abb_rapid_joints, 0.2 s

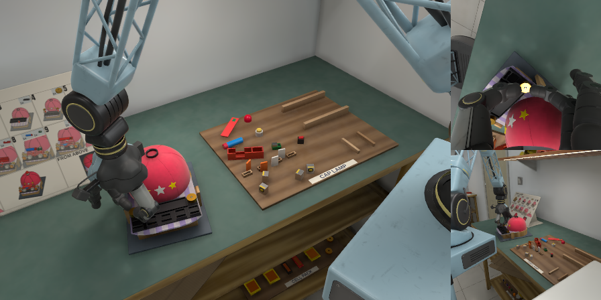R joints -31 38 -5 111 6 31 14, 604 286 68, 0 0 -100, 99 15 0, 14, tips 0 -20 159, 30 95 176, 0 17 161, -30 95 176. Torso joints 553. Camera 77 481 656, 56 -52 -64, -71 -70 -6
MoveAbsJ [-31.3,38.1,-4.5,111.4,5.6,30.5,14.2], vmax, fine, tool0;
g_MoveTo 13.9;
Set_thumb [0.0,-20.2,158.8];
Set_index [30.3,94.6,176.2];
Set_middle [0.0,17.0,160.9];
Set_ring [-30.3,95.1,176.0];
Set_torso [553.5];

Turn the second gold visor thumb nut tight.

MoveAbsJ [-31.4,37.5,-4.7,111.5,5.7,31.0,14.6], vmax, fine, tool0;
g_MoveTo 14.9;
Set_thumb [0.0,-21.1,158.6];
Set_index [30.3,94.9,176.4];
Set_middle [0.0,18.0,160.9];
Set_ring [-30.3,94.7,176.2];
